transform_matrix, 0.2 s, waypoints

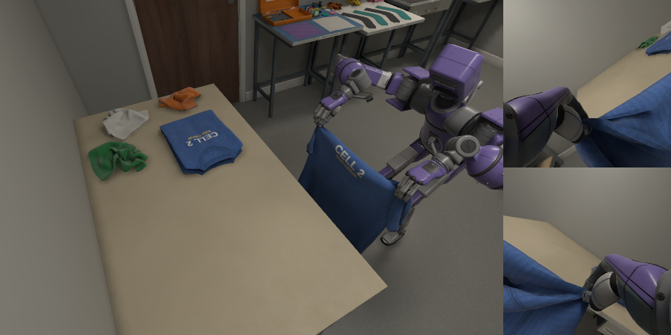R 597 -190 962, 34 0 -94, 94 0 34, 0, tips 15 46 121, 19 58 125, 5 59 126, -13 53 122. L 597 219 963, 34 0 -94, -94 0 -34, 0, tips 14 -46 121, 16 -60 125, 3 -57 124, -13 -53 122. Base. Camera 1316 492 1697, -34 -59 -73, -88 48 2
right matrix: -0.001 0.940 0.342 0.597 1.000 0.000 0.002 -0.190 0.002 0.342 -0.940 0.962; gripper: 0.000; thumb: 0.015 0.046 0.121; index: 0.019 0.058 0.125; middle: 0.005 0.059 0.126; ring: -0.013 0.053 0.122
left matrix: -0.004 -0.939 0.344 0.597 -1.000 0.003 -0.003 0.219 0.002 -0.344 -0.939 0.963; gripper: 0.000; thumb: 0.014 -0.046 0.121; index: 0.016 -0.060 0.125; middle: 0.003 -0.057 0.124; ring: -0.013 -0.053 0.122
base: 0.000 0.000 0.000

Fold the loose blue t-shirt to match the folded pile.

right matrix: -0.001 0.940 0.343 0.597 1.000 0.000 0.002 -0.190 0.002 0.343 -0.940 0.962; thumb: 0.020 0.072 0.106; index: 0.020 0.037 0.115; middle: 0.005 0.046 0.120
left matrix: -0.003 -0.939 0.344 0.597 -1.000 0.003 -0.003 0.219 0.001 -0.344 -0.939 0.963; thumb: 0.019 -0.073 0.105; index: 0.020 -0.036 0.115; middle: 0.004 -0.049 0.120; ring: -0.013 -0.054 0.122
